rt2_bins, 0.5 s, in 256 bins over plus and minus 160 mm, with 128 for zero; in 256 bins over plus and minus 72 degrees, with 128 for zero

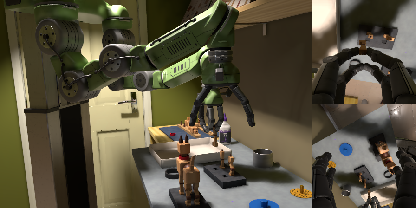R 598 -233 271, 0 0 -100, -99 -14 0, 126, tips 18 -74 147, 18 74 147, -18 74 147, -18 -74 147. L 517 47 176, -1 3 -100, 66 -75 -3, 9, tips 18 10 146, 18 -15 146, -18 -5 145, -18 5 145. Base. Camera 710 -972 436, -36 92 -16, 93 36 -5

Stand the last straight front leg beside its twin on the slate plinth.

0 128 128 128 128 128 128 0 128 128 128 128 128 128 128 128 128 128 128 128 130 116 77 128 128 120 255 128 128 128 128 128 128 128 128 128 128 128 128 128 128 128
